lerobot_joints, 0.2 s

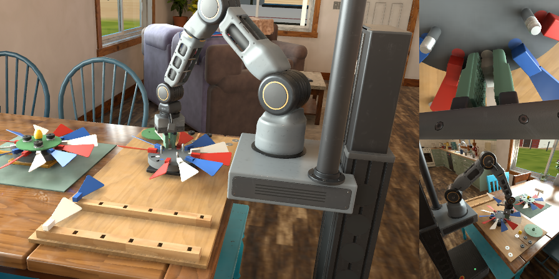R joints 26 41 112 0 26 34, 438 -183 833, 1 0 -100, 87 50 1, 13. Torso joints 530. Base. Camera 78 1111 1353, 15 -92 -35, -98 -18 4
{"j1.pos": 25.9, "j2.pos": 41.3, "j3.pos": 111.7, "j4.pos": 0.4, "j5.pos": 26.4, "j6.pos": 34.1, "grip.pos": 14, "t1.pos": 529.7, "forward.pos": 0.0, "left.pos": 0.0, "turn_left.pos": 0.0}

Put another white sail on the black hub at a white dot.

{"j1.pos": 25.9, "j2.pos": 41.3, "j3.pos": 111.7, "j4.pos": 0.4, "j5.pos": 26.3, "j6.pos": 34.1, "grip.pos": 29, "t1.pos": 529.7, "forward.pos": 0.0, "left.pos": 0.0, "turn_left.pos": 0.0}
